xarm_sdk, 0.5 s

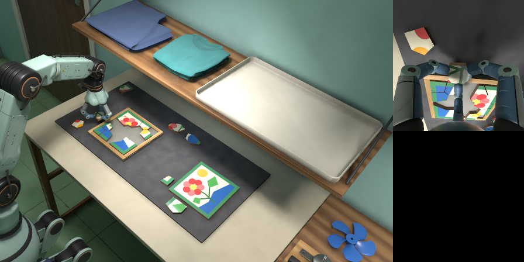R 487 90 43, 0 0 -100, 91 -41 0, 38, tips 0 -27 133, 23 14 132, -23 13 132. Base. Camera -240 -985 1178, 58 44 -69, 66 -75 7
arm.set_servo_cartesian([486.7, 90.3, 43.3, -180.0, 0.0, 65.9])
arm.set_gripper_position(226)
arm.move_thumb(0.0, -26.9, 133.1)
arm.move_index(23.2, 13.6, 131.8)
arm.move_middle(-23.3, 13.2, 132.2)
base.move(0.0, 0.0, 0.0)

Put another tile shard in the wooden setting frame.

arm.set_servo_cartesian([488.2, 52.0, 43.5, -180.0, -0.2, 114.6])
arm.set_gripper_position(137)
arm.move_thumb(0.0, -17.8, 128.1)
arm.move_index(12.9, 7.3, 126.0)
arm.move_middle(-13.0, 7.8, 126.5)
